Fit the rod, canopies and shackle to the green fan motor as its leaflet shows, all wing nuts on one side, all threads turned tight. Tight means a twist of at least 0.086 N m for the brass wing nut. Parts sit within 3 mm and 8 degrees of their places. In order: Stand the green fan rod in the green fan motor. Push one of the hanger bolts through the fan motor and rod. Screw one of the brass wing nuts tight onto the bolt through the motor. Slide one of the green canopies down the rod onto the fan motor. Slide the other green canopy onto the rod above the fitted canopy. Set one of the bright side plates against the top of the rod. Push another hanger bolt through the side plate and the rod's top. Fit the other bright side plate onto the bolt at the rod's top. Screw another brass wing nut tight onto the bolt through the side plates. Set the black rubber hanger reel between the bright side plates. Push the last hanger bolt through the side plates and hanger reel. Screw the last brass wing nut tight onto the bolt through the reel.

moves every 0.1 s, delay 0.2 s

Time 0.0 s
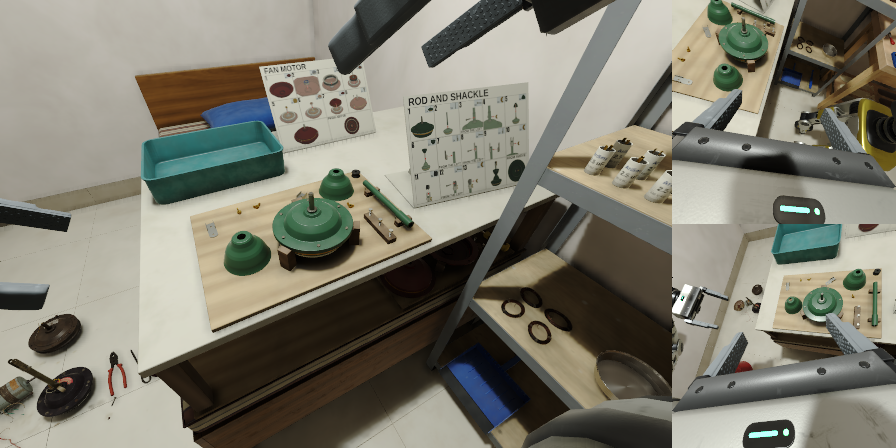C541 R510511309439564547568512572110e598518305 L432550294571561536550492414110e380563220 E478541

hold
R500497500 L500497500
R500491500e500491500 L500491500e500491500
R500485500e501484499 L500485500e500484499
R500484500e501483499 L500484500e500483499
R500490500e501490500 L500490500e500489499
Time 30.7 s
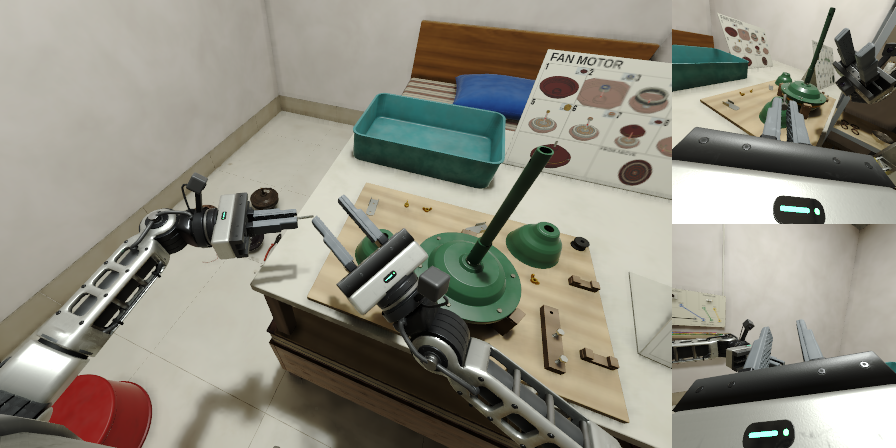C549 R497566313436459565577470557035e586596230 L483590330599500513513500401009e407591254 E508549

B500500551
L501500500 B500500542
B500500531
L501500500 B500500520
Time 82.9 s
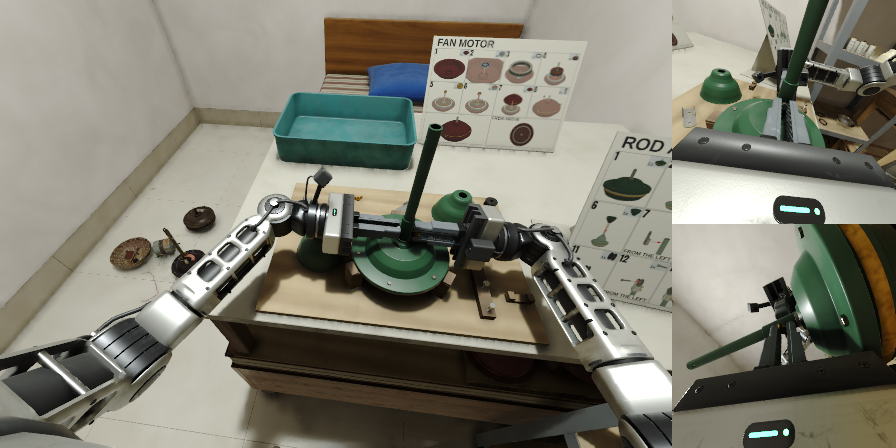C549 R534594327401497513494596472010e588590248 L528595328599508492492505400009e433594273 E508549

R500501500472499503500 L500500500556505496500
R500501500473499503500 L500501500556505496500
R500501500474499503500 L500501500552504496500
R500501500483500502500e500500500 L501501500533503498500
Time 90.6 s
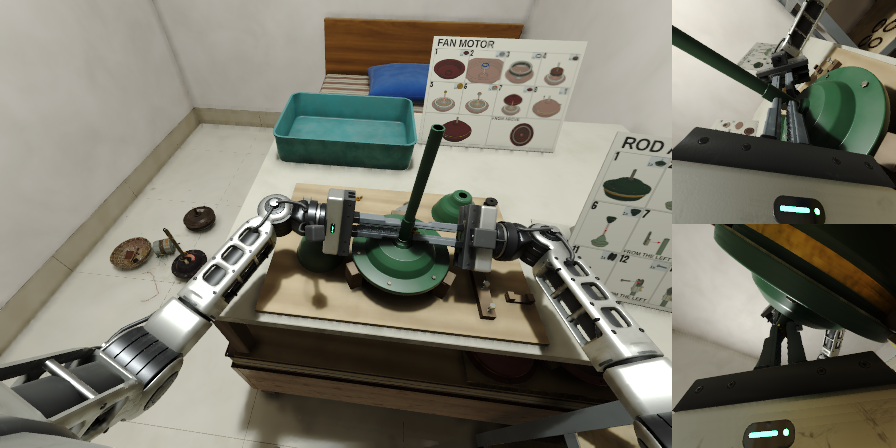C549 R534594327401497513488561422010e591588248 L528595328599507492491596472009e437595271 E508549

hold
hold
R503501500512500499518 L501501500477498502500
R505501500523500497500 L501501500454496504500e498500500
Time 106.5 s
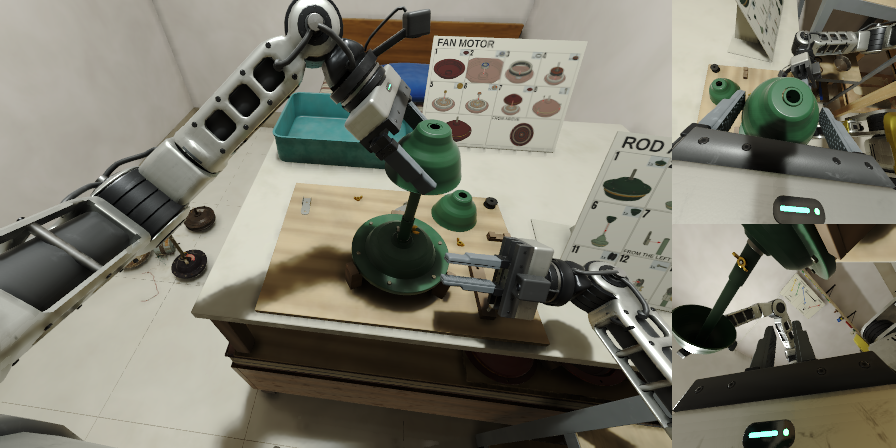C549 R541589304401497513490582444024e600588225 L534558327573564477471500404102e441560306 E508549

L500530500
L500533499e498518489
L500532500
L500532500
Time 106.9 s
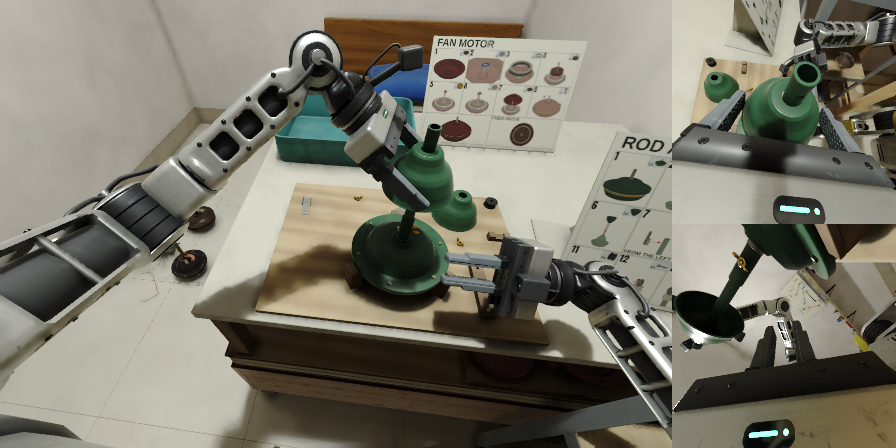C549 R541589304401497513490582444024e600588225 L534568327573564477471500404102e439564304 E508549

L500533500
L500533500
L500533500
L500531500
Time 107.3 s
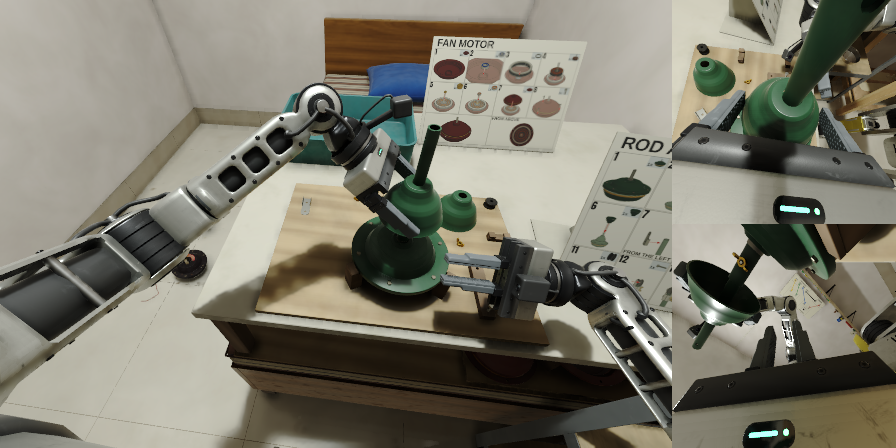C549 R541589304401497513490582444024e600588225 L534583327573564477471499404102e438571299 E508549

L500527500
L500521500
L500515500
L500507500
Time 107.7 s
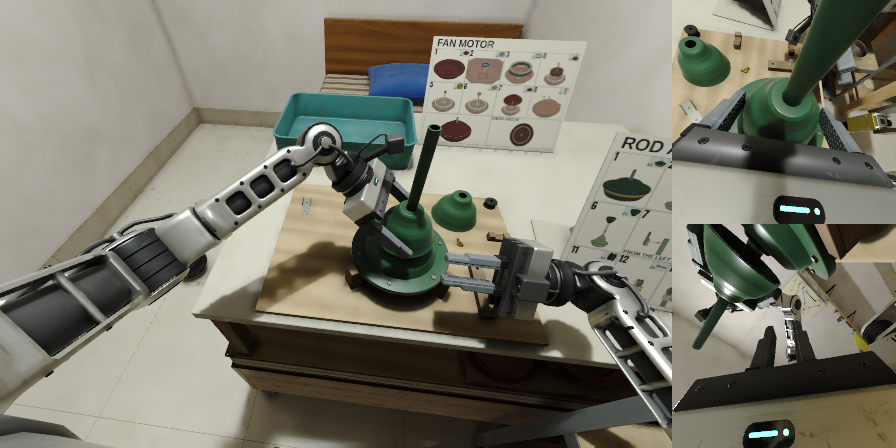C549 R540589304401497513490582444024e600588225 L534597327573564477471500404102e438576295 E508549

L500502500
hold
hold
R500500500500500500540 L500500500500500500510
R500500500500500500540
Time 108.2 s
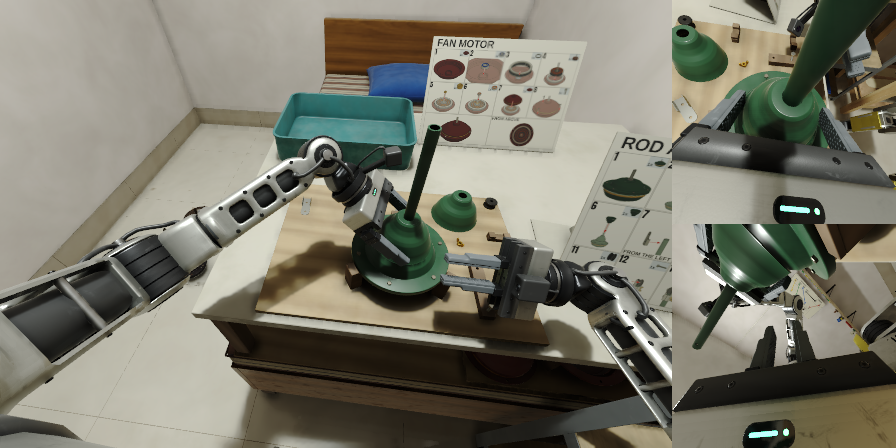C549 R541589304401497513490582444024e600588225 L534600327573564477471500404102e438577295 E508549

R500500500500500500540
R500500500500500500540
R500500500500500500538
hold
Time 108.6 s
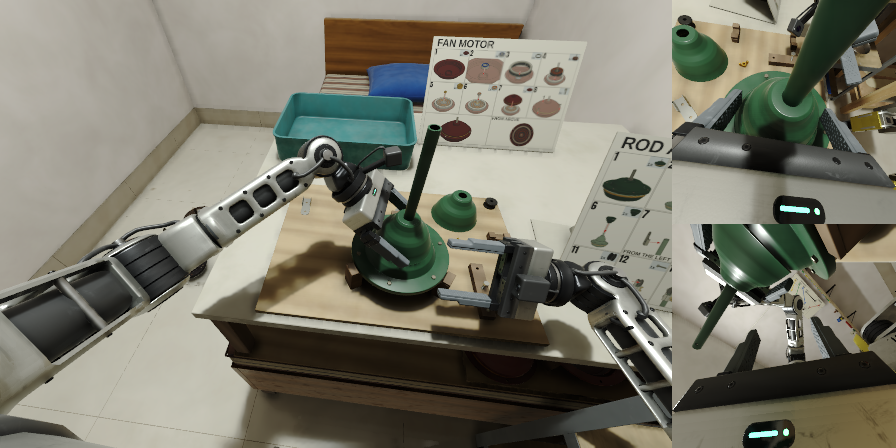C549 R541589304401497513490582444072e600588225 L534600327573564477471500404110e438577295 E508549

hold
hold
R501498507501500496500e500500508 L492493503
R503495521504499489500 L478480507
R504492531506498484500 L466470511
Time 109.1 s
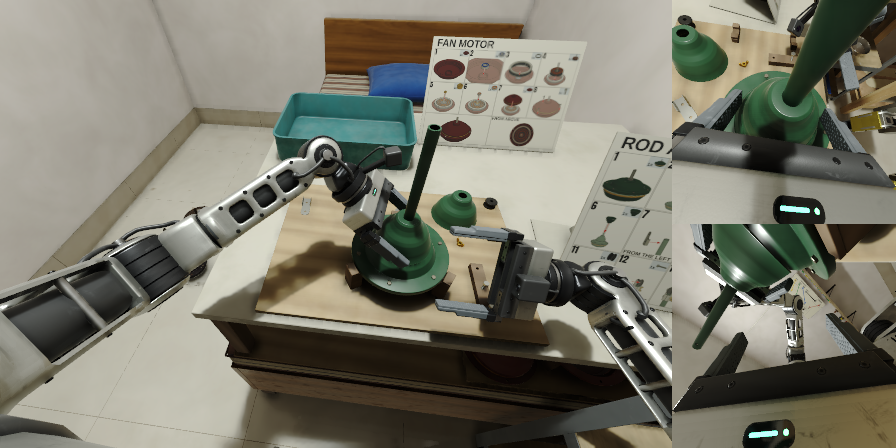C549 R541589304401498513491582444110e600588226 L533600327573564477471500404110e437577295 E508549

R504492533507498482500 L463468511
R505493532507498482500 L472476508
R506493532507499483500 L487488504
R507496530507499483500
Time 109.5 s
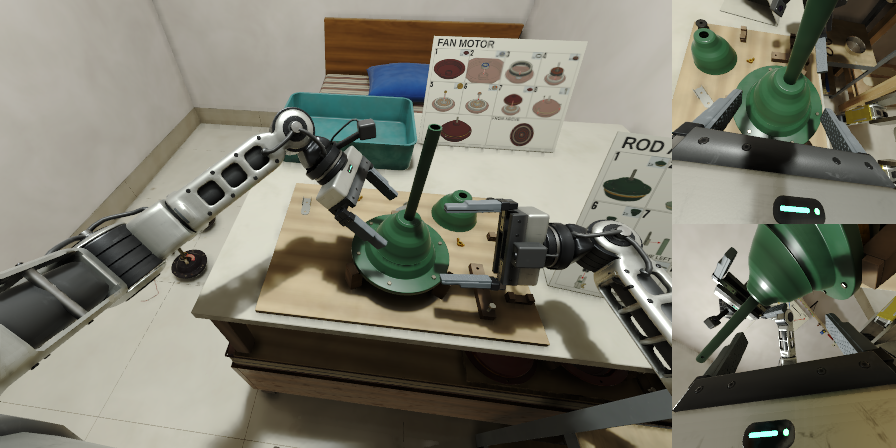C549 R542587315402516511509586450110e602584237 L521589330573564478471500404110e429573296 E508549

R507499527507499482500
R508502524507499482500
R509504523507499482500
R510506521507499482500
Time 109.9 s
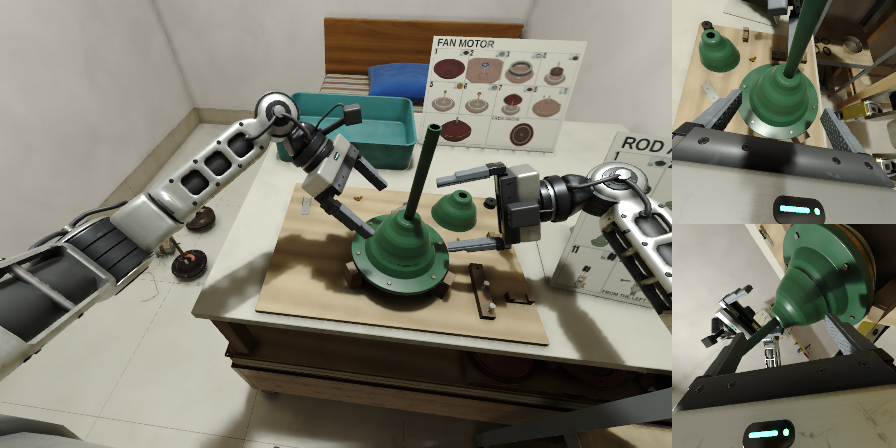C549 R545585329411543512536585461110e604575253 L518586332573564477471500404110e427571297 E508549

R511508519506499482500
R512509518506499482500
R512510517507499482500
R512511516507499482500
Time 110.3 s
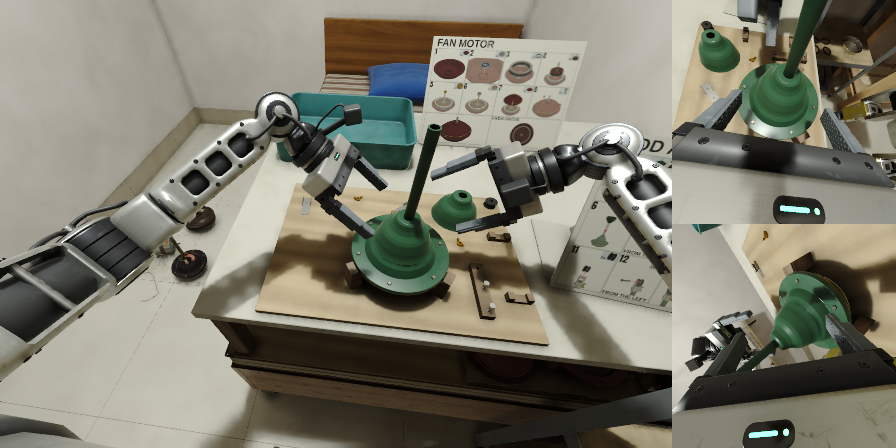C549 R549587337423562515555577468110e604570259 L518586332573564477471500404110e427571297 E508549

R513511516506499482500
R514512515506499482500
R514513514506499482500
R514513513507499483500
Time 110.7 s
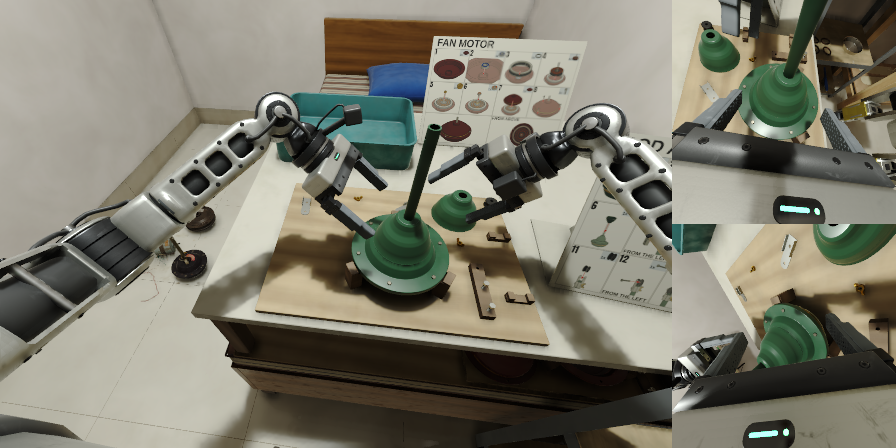C549 R555592344441578521575562476110e603565265 L518586332573564477471500404110e427571297 E508549

R514512514507499483500
R515513513506500482500
R514512514506500482500
R514512513506499482500
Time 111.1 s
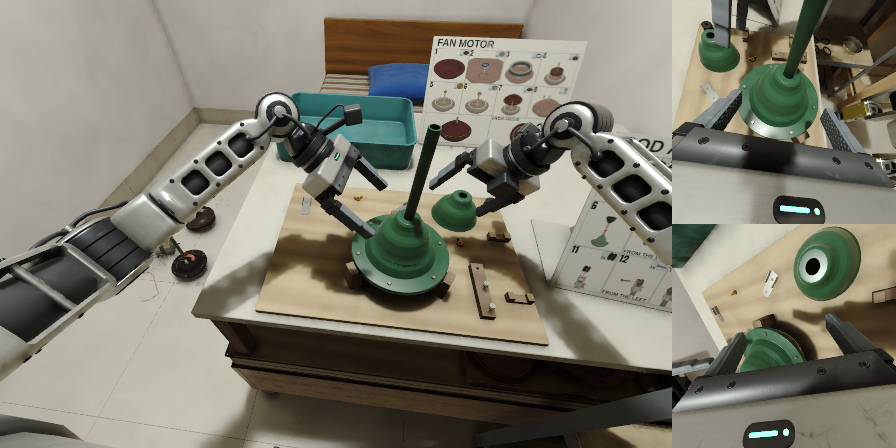C549 R561597350463589528589542483110e603563267 L518586332573564477471500404110e427571297 E508549

R515512513506499482500
R515511514507499482500
R515511514507499482500
R511508510505500486500
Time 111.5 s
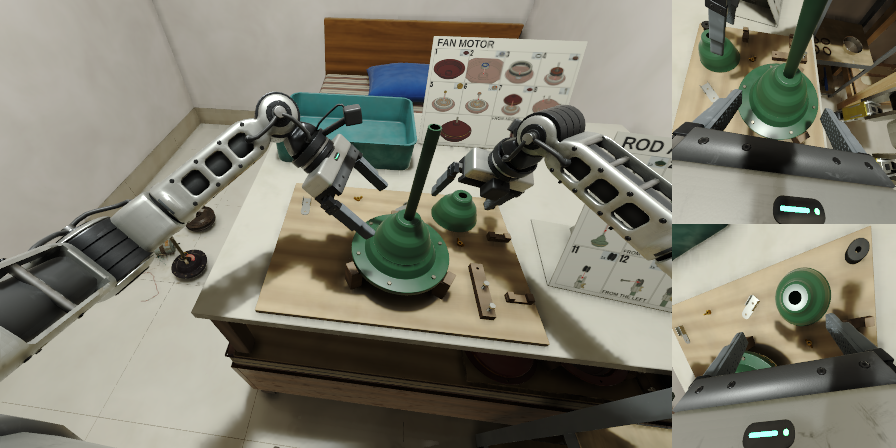C549 R567603356488593536597518486110e601561270 L518586332573564477471500404110e427571297 E508549

R505504505
hold
R500500500500500500500
hold
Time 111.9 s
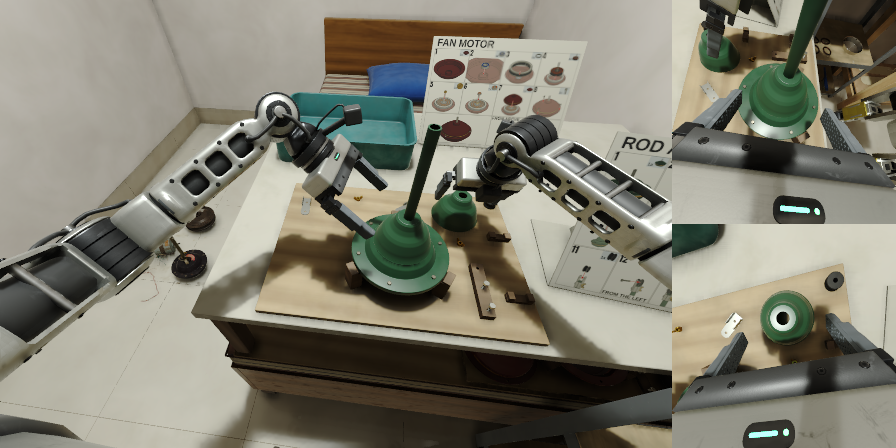C549 R572606360505591542599500487110e599561272 L518586332573564477471500404110e427571297 E508549

R500508503
R501523510
R502531514
R502529513
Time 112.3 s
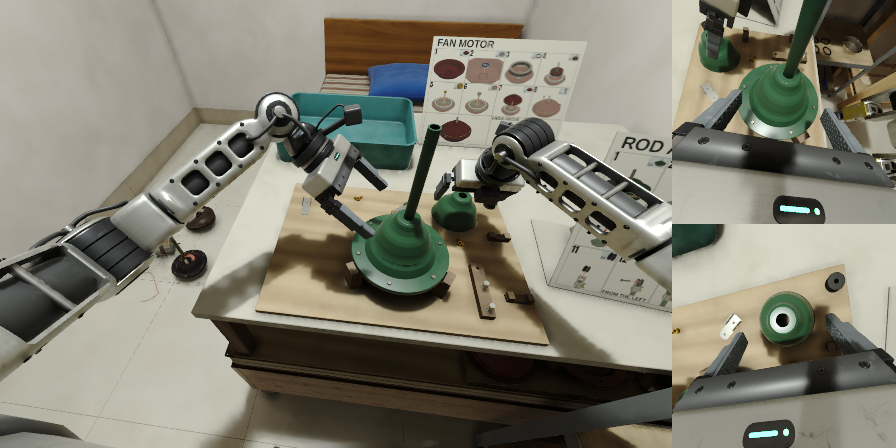C549 R572609361505591542599500487110e599562272 L518586332573564477471500404110e427571297 E508549

R501523510
R501517507
R501511505
hold
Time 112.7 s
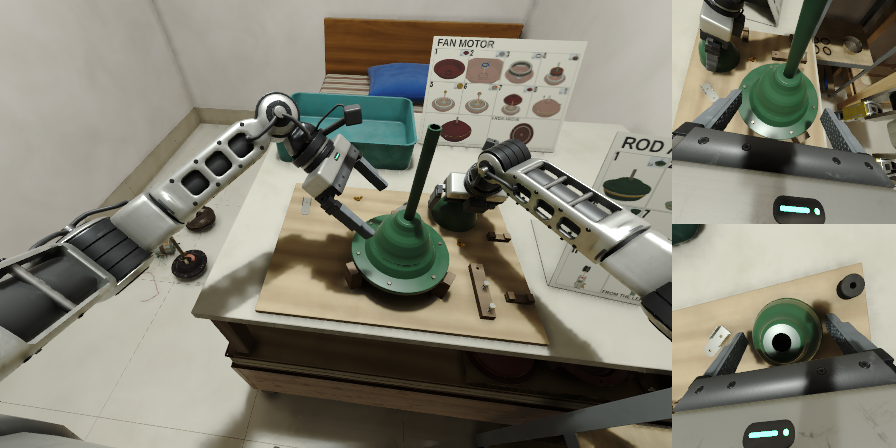C549 R573620366505591542599500488110e593564275 L518586332573564477471500404110e427571297 E508549

hold
hold
R500500500500500500496 L500500500500500500496
hold
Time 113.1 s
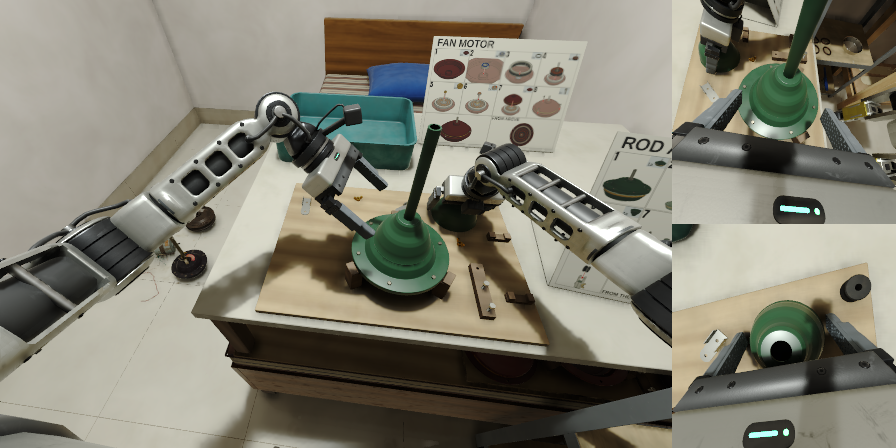C549 R573622367505591542599500488110e591565276 L518586332573564477471500404110e427571297 E508549

R500500500500500500496
L500500500500500500496
R500500500500500500496
L500500500500500500496
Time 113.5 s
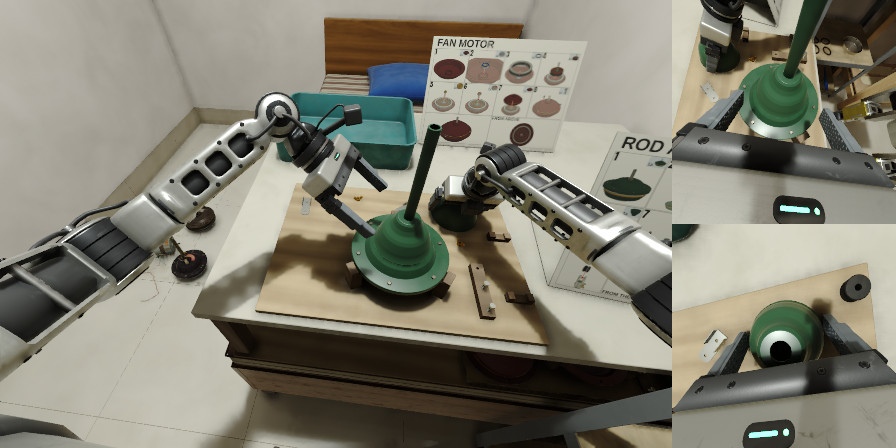C549 R573622367505591542599500488102e591565276 L518586332573564477471500404102e427571297 E508549

hold
L500500500500500500496
hold
L500500500500500500496
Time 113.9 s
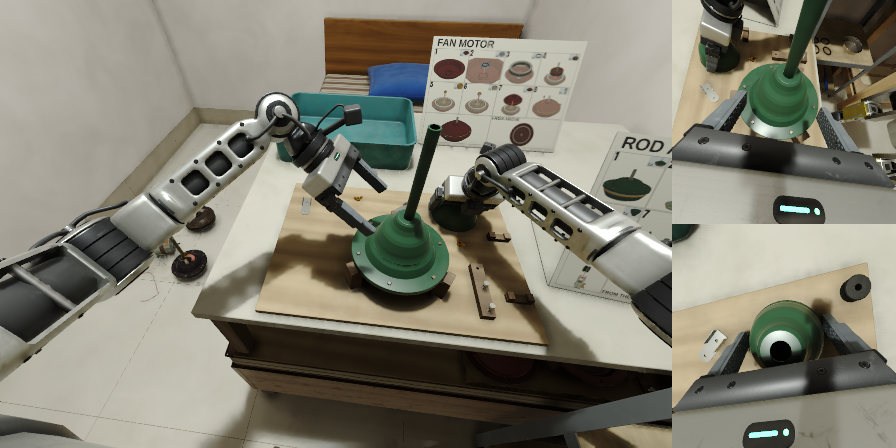C549 R573622367505591542599500488102e591565276 L518586332573564477471500404094e427571297 E508549

hold
L500500500500500500496
hold
L500500500500500500496
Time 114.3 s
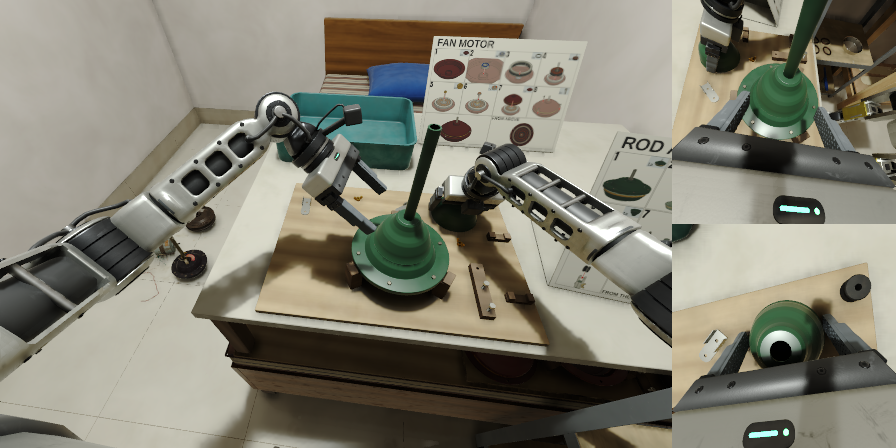C549 R573622367505591542599500488102e591565276 L518586332573564477471500404086e427571297 E508549

hold
L500500500500500500496
hold
L500500500500500500496
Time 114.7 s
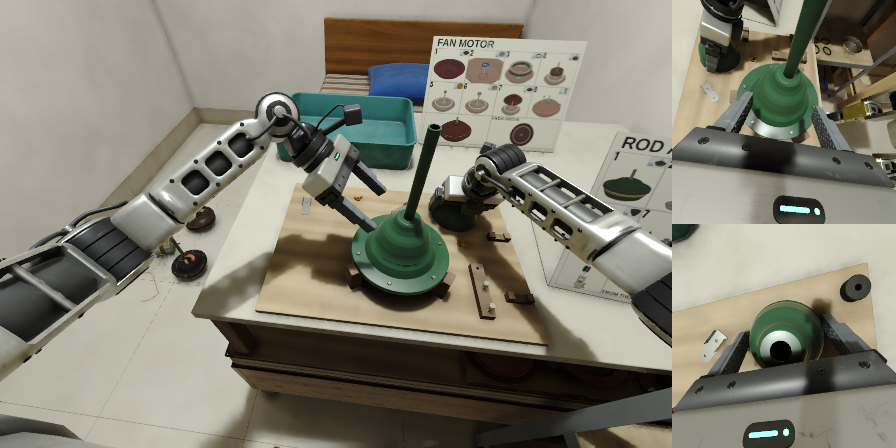C549 R573622367505591542599500488102e591565276 L518586332573564477471500404078e427571297 E508549

hold
L500500500500500500496
hold
L500500500500500500496
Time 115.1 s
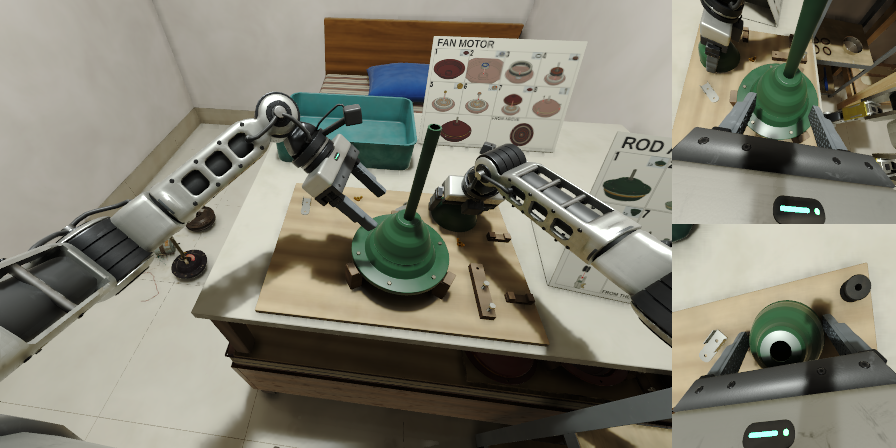C549 R573622367505591542599500488102e591565276 L518586332573564477471500404070e427571297 E508549

hold
L500500500500500500496
hold
L500500500500500500496
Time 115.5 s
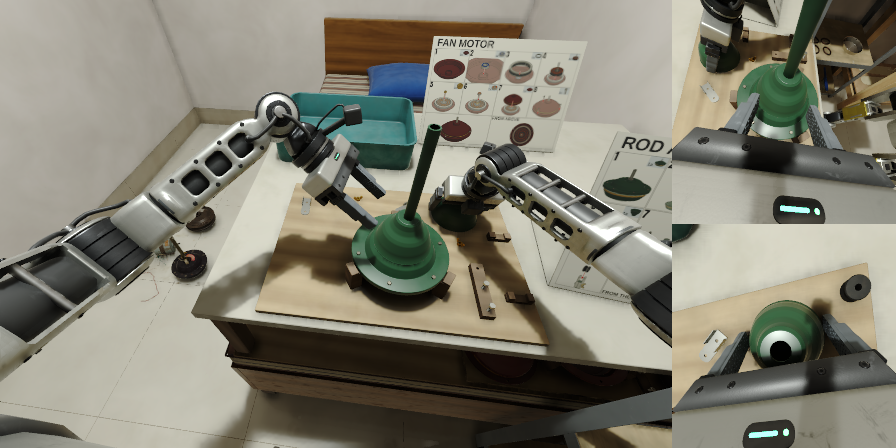C549 R573622367505591542599500488102e591565276 L518586332573564477471500404062e427571297 E508549

hold
L500500500500500500496
hold
L500500500500500500496
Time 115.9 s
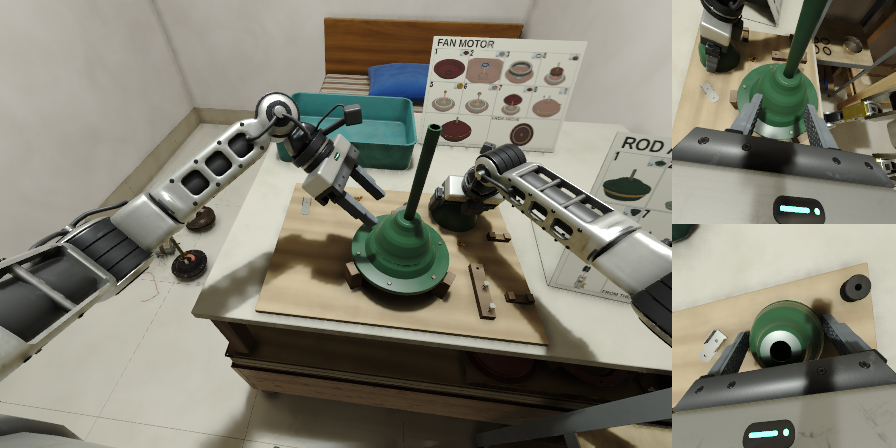C549 R573622367505591542599500488102e591565276 L518586332573564477471500404054e427571297 E508549

hold
L500500500500500500496
hold
L500500500500500500496
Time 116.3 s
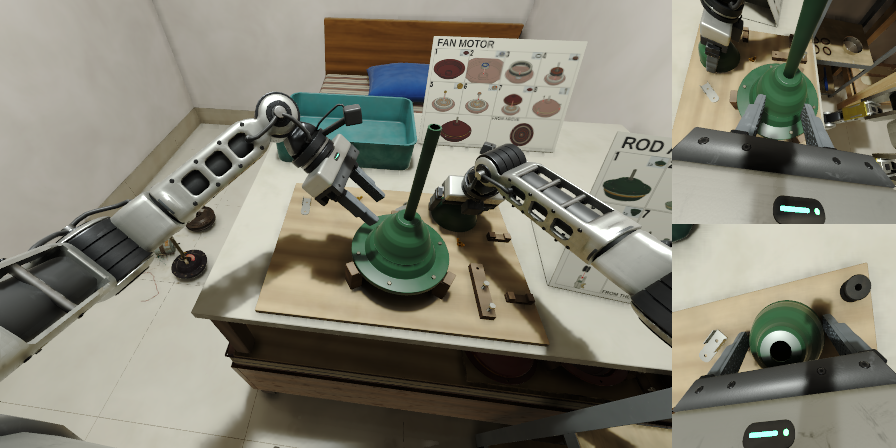C549 R573622367505591542599500488102e591565276 L518586332573564477471500404046e427571297 E508549

hold
L500500500500500500496
hold
L500500500500500500496
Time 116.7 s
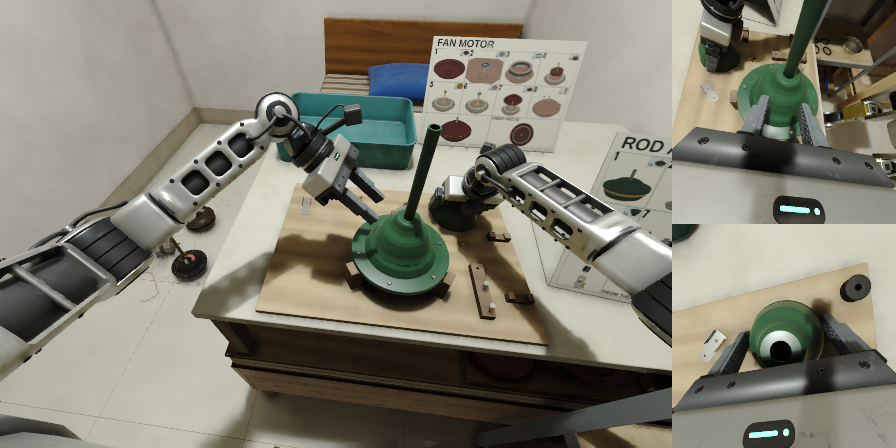C549 R573622367505591542599500488102e591565276 L518586332573564477471500404038e427571297 E508549

hold
L500500500500500500496
hold
L500500500500500500496
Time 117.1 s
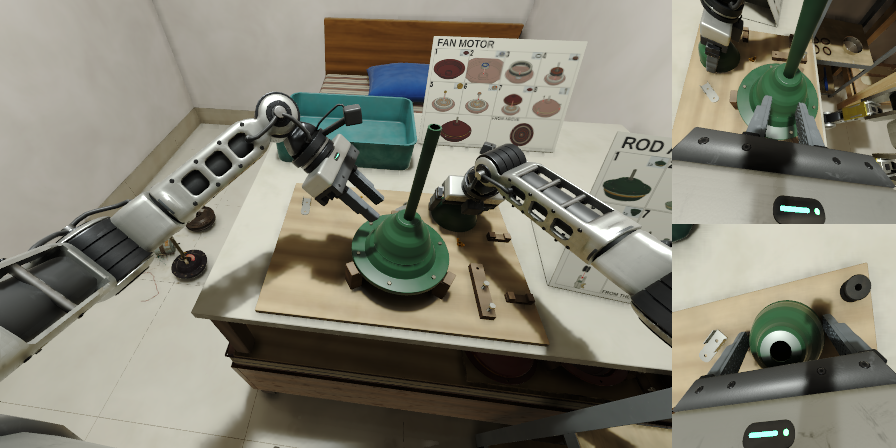C549 R573622367505591542599500488102e591565276 L518586332573564477471500404030e427571297 E508549

hold
L500500500500500500496
R500492500 L501494500497498498500
R500479500 L504483502493494494500e502504497
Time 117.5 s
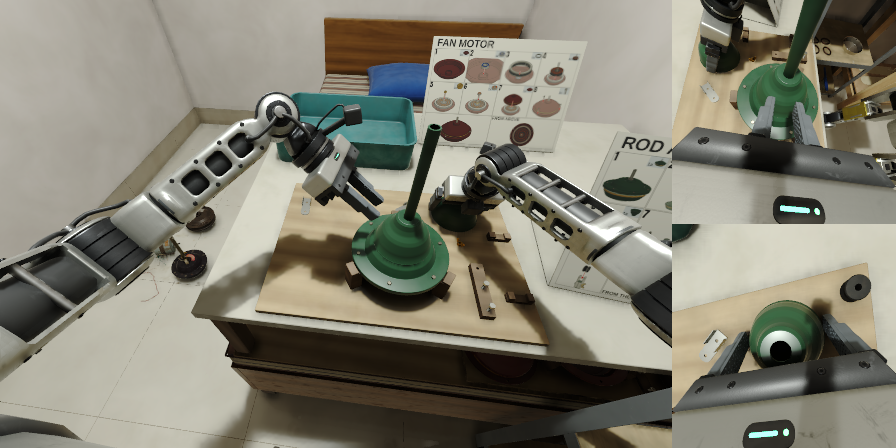C549 R573622367505591542599500488102e591565276 L518586332573564477471500404022e427571297 E508549

R497466499501500502500 L505474503490490491500
R493459497502500507500 L506472503488489490500
R488458495503500512500e513496493 L506472503488490490500
R484463493504501515500 L506472503488490490500
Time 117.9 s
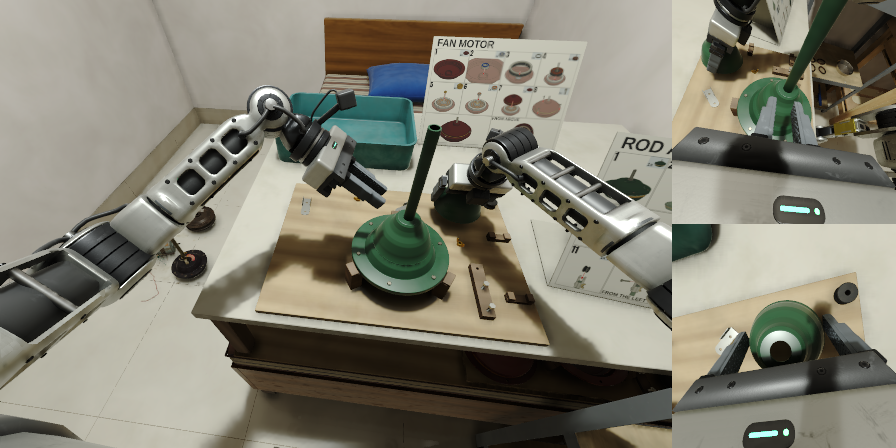C549 R572612367503590543599503488102e594563275 L520578333581555479480491402022e428573296 E508549

R482468492505501517500 L506472503489489490500
R482468492505500518500 L506472503489489491500
R482468492505500518500 L506472504488490491500
R482468492505501517500 L505472504488490490500
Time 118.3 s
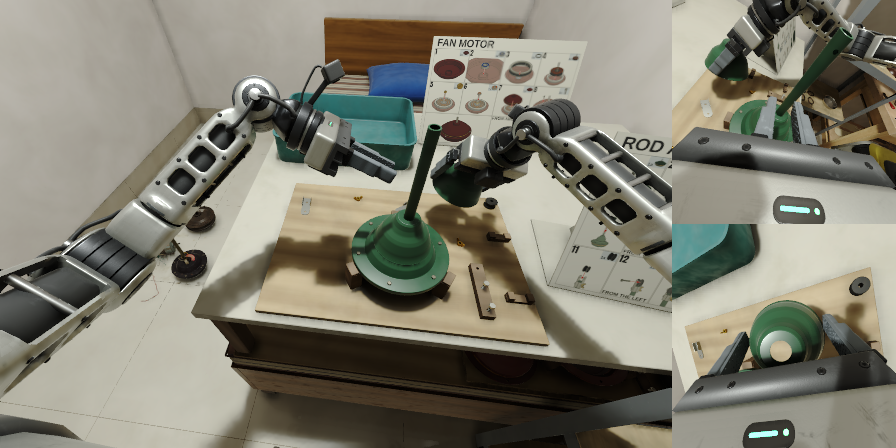C549 R564594364480584550595529488102e600562270 L523565334592537485495474404022e427575295 E508549

R483468493505501517500 L505472504489489490500
R484468493505500518500 L505472504489490490500
R485469493505500518500 L505472505488490490500
R486470492504501518500 L505473505488489490500
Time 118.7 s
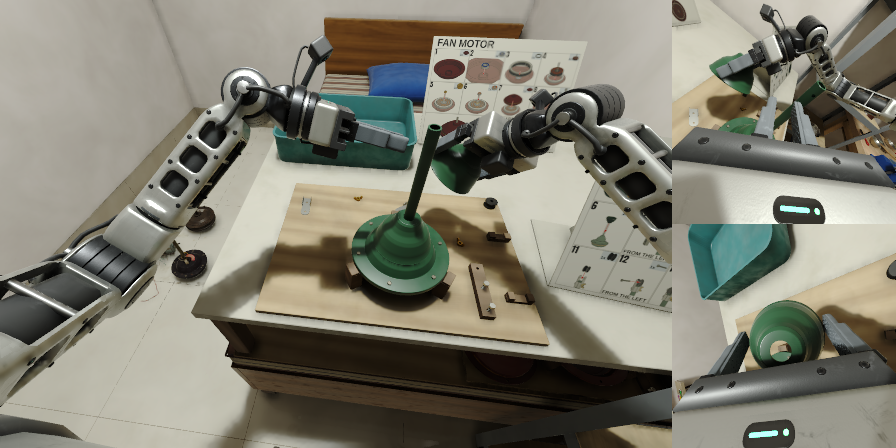C549 R557580360460572556584554490102e604563266 L525552336597522495504458410022e428576294 E508549

R486469493504501518500 L504473504489489490500e505505497
R487470493505500518500 L504473505489489491500e506504498
R488471493505500517500 L505473505488489491500
R488471493505500517500 L505473505488490490500
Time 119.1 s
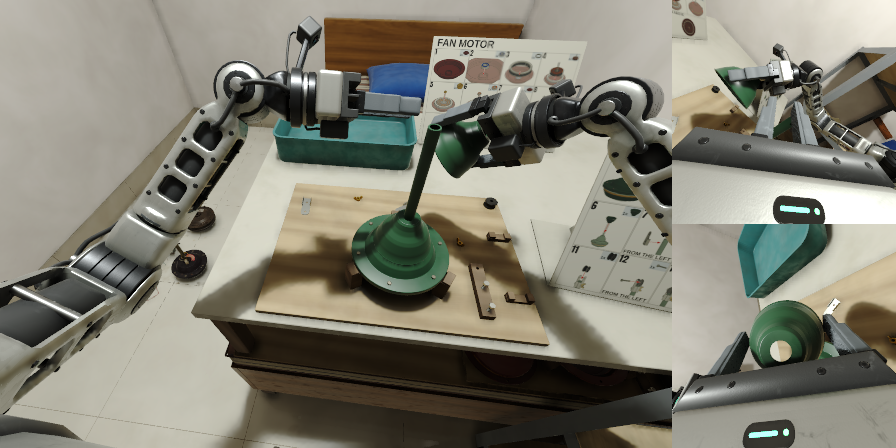C549 R551568358445558561569572493102e605565263 L526542338599509506510443418022e429577293 E508549

R489471493504500518500 L503473505489490490500
R490472493504500518500 L503473506489489490500
R491472493505500518500 L504473505488489490500
R491472493505500518500 L504473505488490490500
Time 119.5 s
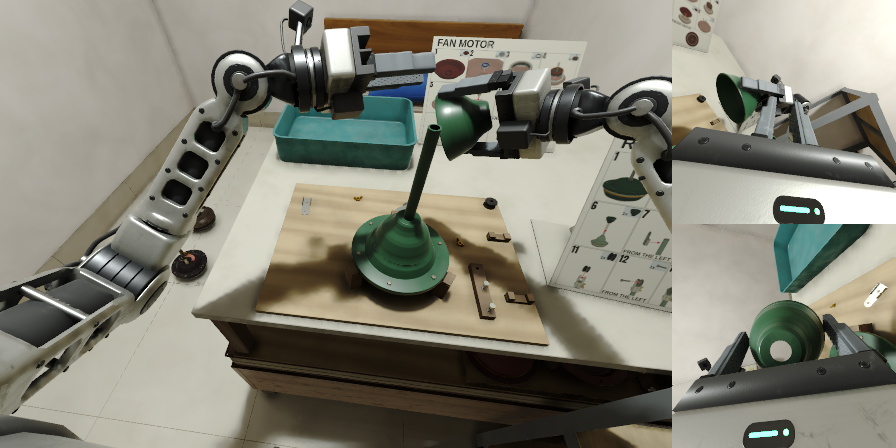C549 R546555354432535564545589499102e605570259 L528529340597496523513427433022e433578293 E508549

R491472493504500518500 L502479504491492493500
R492472493504500517500 L500490502496496496500
R492472493504500517500
R492472493504500518500
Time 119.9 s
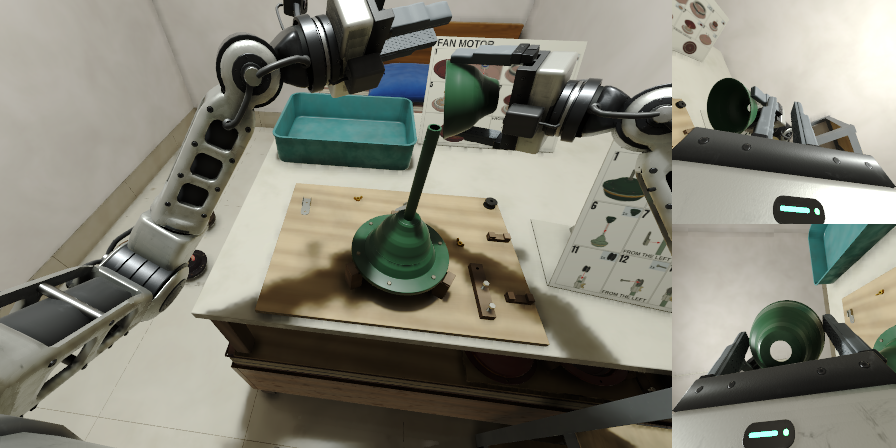C549 R543544351426514566523597505102e603573257 L529521342593490534512418444022e437578294 E508549

R495479494504500514500
R497490497502500507500
hold
hold
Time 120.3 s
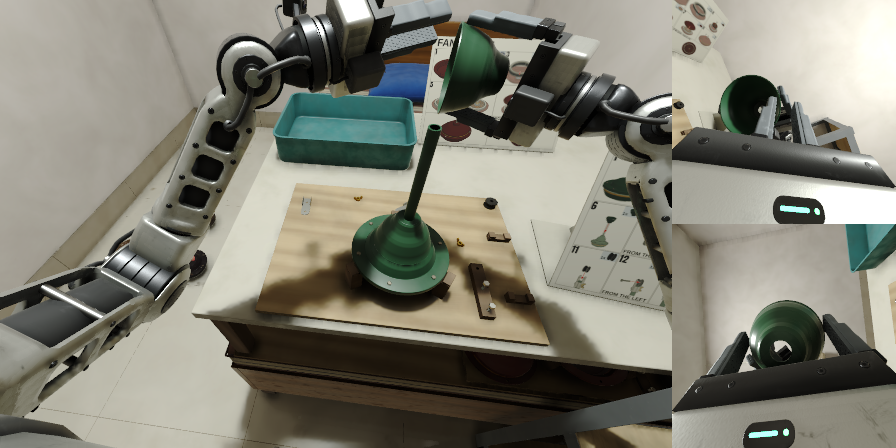C549 R540534349425494566501599510102e599578256 L529521342593489535511418444022e438579293 E508549

hold
L513503498499500501500
L525505497
L526505497
L518505497
